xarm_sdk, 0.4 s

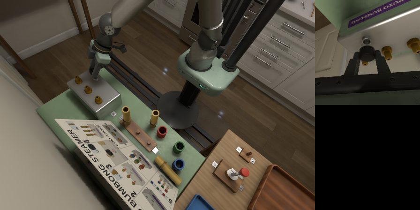R 565 -254 145, 45 -16 -88, 33 94 0, 33. Camera 759 230 713, -42 -26 -87, -68 73 11
arm.set_servo_cartesian([564.9, -253.5, 144.6, 180.0, 28.6, 160.4])
arm.set_gripper_position(252)

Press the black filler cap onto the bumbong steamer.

arm.set_servo_cartesian([565.0, -253.1, 115.7, 179.9, 28.6, 160.4])
arm.set_gripper_position(2)
